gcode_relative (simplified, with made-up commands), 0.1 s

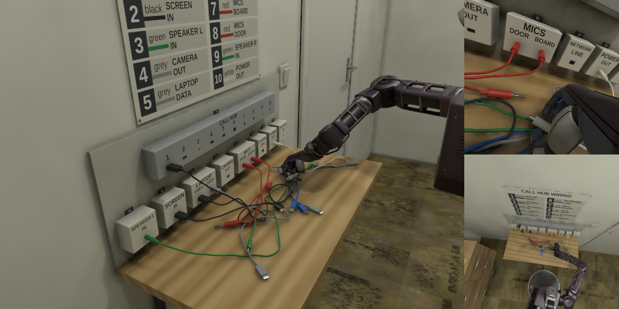R 532 92 875, 5 34 -94, 99 -13 0, 13, tips 14 21 91, 14 57 92, 5 37 63, -8 34 56, -18 33 50. Base. Camera -112 920 1422, 68 -61 -40, -68 -73 -5

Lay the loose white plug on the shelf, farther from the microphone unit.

G91 G1 X0.0 Y0.0 Z0.0 A0.0 B0.0 C0.0 S13.3
